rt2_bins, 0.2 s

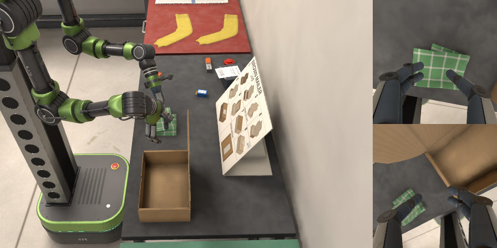R 481 -255 152, 17 4 -99, -49 -87 -12, 50, tips 0 -34 146, 12 33 147, -12 32 146. L 467 -14 83, 21 -7 -98, 25 -96 12, 43, tips 0 31 145, 12 -30 147, -12 -29 147. Base. Camera 583 -1199 1151, -1 70 -71, 100 0 -1

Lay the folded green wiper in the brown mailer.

0 128 128 128 128 128 128 153 128 128 128 128 128 128 128 128 128 128 91 113 141 122 109 167 128 128 128 128 128 128 128 128 128 128 128 128
